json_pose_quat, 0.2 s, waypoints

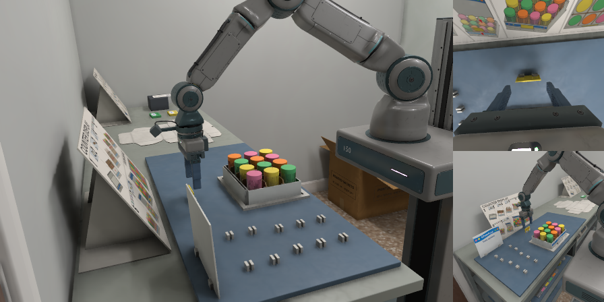R 616 -133 77, 1 0 -100, -2 -100 0, 75. Camera 827 777 467, -30 -90 -32, -94 34 -5
{"arm": {"position": [0.616, -0.133, 0.077], "rotation": [0.001, -1.000, 0.010, -0.003], "gripper": 0.075}}

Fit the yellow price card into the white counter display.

{"arm": {"position": [0.616, -0.133, 0.059], "rotation": [0.002, -1.000, 0.016, 0.001], "gripper": 0.076}}
